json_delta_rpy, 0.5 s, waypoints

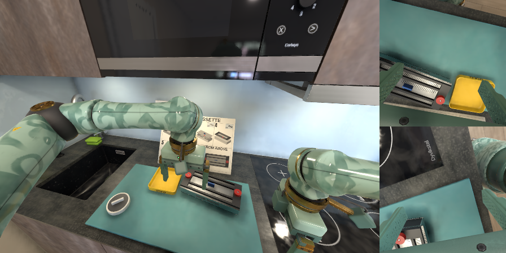R 372 -175 150, -1 -1 -100, -99 10 1, 110. L 399 103 220, 0 0 -100, 0 100 0, 110. Base. Camera 141 22 538, 87 22 -45, 24 -97 0

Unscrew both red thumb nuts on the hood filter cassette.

{"right": {"position": {"x": 53.3, "y": 35.4, "z": -1.8}, "rotation": {"roll": 0.0, "pitch": 0.1, "yaw": 0.4}, "grip": 0.42}, "left": {"position": {"x": 55.6, "y": 11.9, "z": -29.9}, "rotation": {"roll": -0.5, "pitch": -0.2, "yaw": -34.3}, "grip": 0.42}, "base": {"forward": 0.1, "left": -0.1, "turn_left": 0.0}}
